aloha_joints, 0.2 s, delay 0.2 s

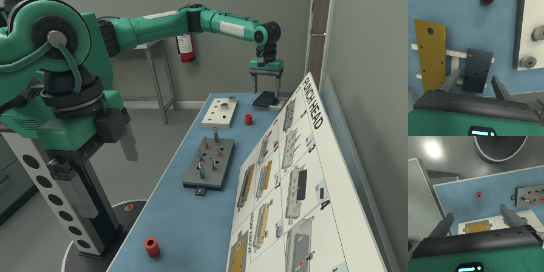R joints 102 70 -84 119 102 -103 51, 467 -350 213, 0 0 -100, 0 100 0, 110. L joints 90 49 -96 86 91 -84 -71, 654 332 51, -1 0 -100, -95 31 1, 76. Torso joints 602. Base. Camera 708 -582 454, -29 79 -54, 96 26 -13
[1.568, 0.855, -1.673, 1.505, 1.582, -1.474, -1.235, 0.69, 1.782, 1.218, -1.470, 2.085, 1.788, -1.792, 0.891, 1.00, 0.602, 0.000, 0.000, 0.000]

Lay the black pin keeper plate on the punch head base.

[1.541, 0.855, -1.676, 1.497, 1.566, -1.448, -1.240, 0.69, 1.782, 1.219, -1.469, 2.086, 1.788, -1.792, 0.890, 1.00, 0.602, 0.000, 0.000, 0.000]
